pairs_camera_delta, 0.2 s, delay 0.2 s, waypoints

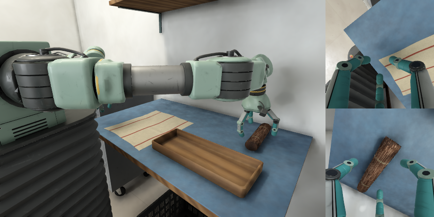R 361 78 675, 18 90 39, -74 -14 66, 107, tips 0 -64 147, 52 30 146, -52 30 146. L -295 -6 847, 2 94 34, 72 -25 64, 50, tips 0 33 147, 29 -16 146, -29 -16 146. Base. Camera 368, -3 -94 -33

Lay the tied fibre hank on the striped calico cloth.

R: position x=+1 y=+11 z=+5 grip=-14 thumb thumb_x=+0 thumb_y=+6 thumb_z=+0 index index_x=-8 index_y=-5 index_z=+0 middle middle_x=+8 middle_y=-5 middle_z=+0 | L: position x=+1 y=+0 z=+1 grip=-1 thumb thumb_x=+0 thumb_y=+0 thumb_z=+0 index index_x=-1 index_y=+0 index_z=+1 middle middle_x=+1 middle_y=+0 middle_z=+1 | base forward=+0 left=+0 turn_left=+0.0
